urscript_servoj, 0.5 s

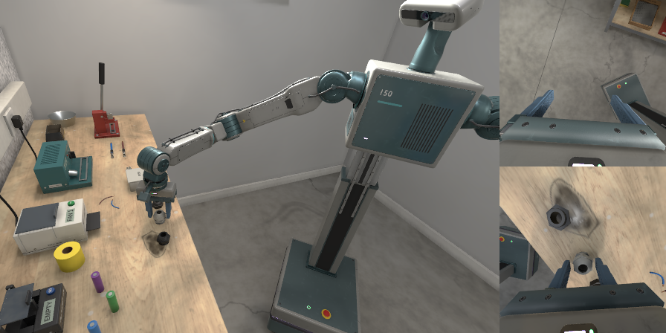R joints 10 57 76 56 -93 148, 478 -675 34, -1 0 -100, 35 -94 0, 47. L joints -9 109 134 -90 57 18, 421 386 265, 25 -8 -97, -50 -86 -6, 110. Torso joints 834. Camera 989 -265 644, -82 -20 -53, -31 94 12
servoj([0.1743, 1.0022, 1.3294, 0.9762, -1.6160, 2.5789]) # right
rq_move(145) # right
servoj([-0.1495, 1.9081, 2.3455, -1.5793, 0.9957, 0.3072]) # left
rq_move(0) # left
set_torso([0.834])

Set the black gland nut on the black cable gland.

servoj([0.1267, 1.1246, 1.3867, 1.1091, -1.6221, 1.7165]) # right
rq_move(120) # right
servoj([-0.1505, 1.9101, 2.3464, -1.5797, 0.9941, 0.3089]) # left
